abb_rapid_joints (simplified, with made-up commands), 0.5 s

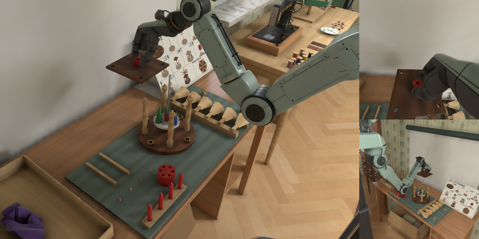R joints -8 28 109 4 -93 33, 712 141 325, 12 40 -91, 97 -26 1, 14, tips 19 32 148, 21 78 150, 8 54 76, -13 52 67. Torso joints 703. Base. Camera 30 777 821, 48 -62 -62, -75 -66 8
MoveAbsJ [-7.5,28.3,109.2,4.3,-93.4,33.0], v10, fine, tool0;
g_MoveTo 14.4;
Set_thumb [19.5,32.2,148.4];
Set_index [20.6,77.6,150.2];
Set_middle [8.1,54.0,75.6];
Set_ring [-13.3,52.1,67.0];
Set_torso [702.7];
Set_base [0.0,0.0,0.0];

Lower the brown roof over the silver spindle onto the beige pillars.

MoveAbsJ [-2.3,23.3,117.4,9.2,-97.7,31.4], v150, fine, tool0;
g_MoveTo 0.5;
Set_thumb [20.8,47.8,144.5];
Set_index [22.5,63.2,146.3];
Set_middle [8.0,53.7,76.3];
Set_ring [-13.3,52.1,66.9];
Set_base [0.1,0.0,0.0];
